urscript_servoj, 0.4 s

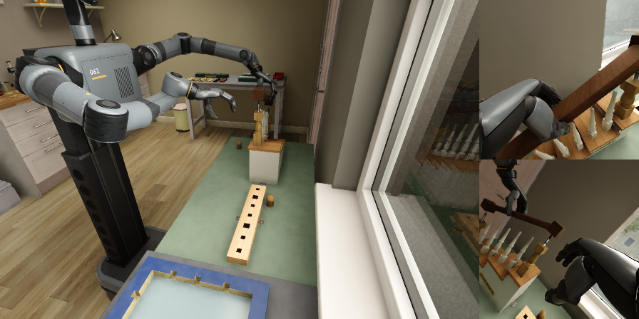R joints 71 28 -83 118 6 -75 89, 484 177 381, 40 22 -89, 79 41 45, 61, tips 16 8 124, 27 85 125, 6 85 124, -16 85 121. L joints 24 99 -33 91 120 -40 3, 575 499 359, 4 -36 -93, -100 -6 -2, 32, tips 17 -22 123, 26 -70 124, 6 -70 124, -15 -69 121. Torso joints 756. Base. Camera 872 -682 703, -30 81 -50, 94 34 -2
servoj([1.2389, 0.4887, -1.4498, 2.0612, 0.1055, -1.3160, 1.5580]) # right
rq_move(94) # right
set_thumb([0.016, 0.008, 0.124]) # right
set_index([0.027, 0.085, 0.125]) # right
set_middle([0.006, 0.085, 0.124]) # right
set_ring([-0.016, 0.085, 0.121]) # right
servoj([0.4205, 1.7314, -0.5762, 1.5916, 2.0872, -0.7053, 0.0506]) # left
rq_move(171) # left
set_thumb([0.017, -0.022, 0.123]) # left
set_index([0.026, -0.070, 0.124]) # left
set_middle([0.006, -0.070, 0.124]) # left
set_ring([-0.015, -0.069, 0.121]) # left
set_torso([0.756])
set_base([0.000, 0.000, 0.0000])

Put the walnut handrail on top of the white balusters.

servoj([1.2374, 0.4894, -1.4512, 2.0622, 0.1025, -1.3158, 1.5594]) # right
set_thumb([0.017, 0.008, 0.124]) # right
set_ring([-0.016, 0.086, 0.121]) # right
servoj([0.4554, 1.7342, -0.6330, 1.5900, 2.1059, -0.6852, 0.0337]) # left
rq_move(211) # left
set_thumb([0.022, -0.060, 0.108]) # left
set_index([0.024, -0.048, 0.117]) # left
set_middle([0.006, -0.059, 0.121]) # left
set_ring([-0.014, -0.062, 0.120]) # left
